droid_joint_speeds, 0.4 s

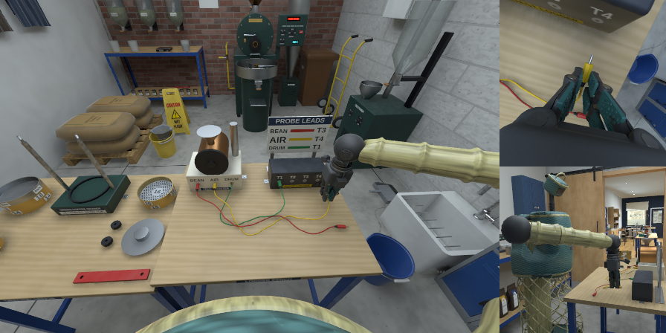R joints 113 72 60 125 89 77 -124, 589 -358 66, 5 0 -100, -7 -100 0, 12. Torso joints 618. Base. Camera 134 -9 635, 75 -7 -66, -10 -100 0

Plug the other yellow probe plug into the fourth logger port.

[-0.01, -0.02, 0.00, -0.03, 0.01, -0.02, -0.07, 1.00, 0.000, 0.000, 0.000, 0.000]
